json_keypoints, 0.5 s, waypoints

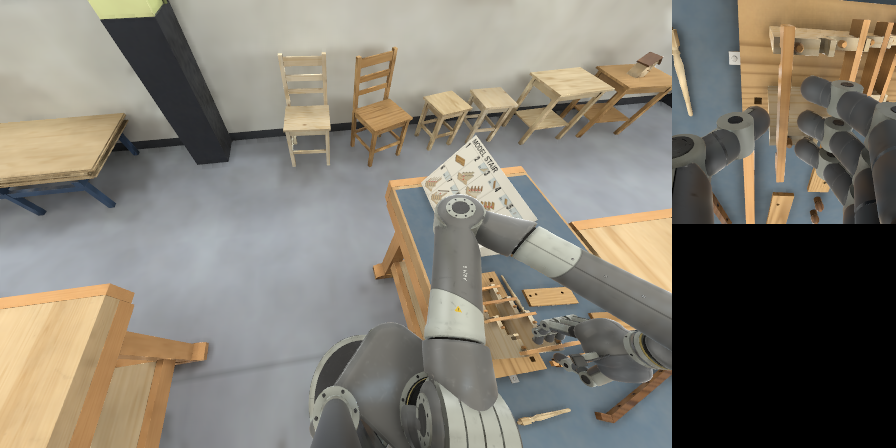R 376 -202 217, 6 7 -100, 67 74 9, 23, tips 0 -24 175, 30 22 178, 0 22 178, -30 22 178. Base. Camera -5 200 867, 42 33 -84, 62 -78 0
{"arm": {"points": [368.0, -209.8, 336.1, 361.3, -217.3, 214.7, 389.9, -185.9, 218.6], "thumb": [0.0, -24.3, 175.3], "index": [30.3, 21.8, 178.1], "middle": [0.0, 21.7, 177.8], "ring": [-30.3, 22.0, 178.0]}, "base": [0.0, 0.0, 0.000]}

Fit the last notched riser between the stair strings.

{"arm": {"points": [368.0, -209.7, 323.6, 361.8, -216.8, 202.2, 389.6, -186.3, 206.0], "thumb": [0.0, -22.7, 175.4], "index": [30.3, 20.0, 178.1], "middle": [0.0, 19.7, 177.8], "ring": [-30.3, 20.0, 178.0]}, "base": [0.2, 0.0, 0.000]}
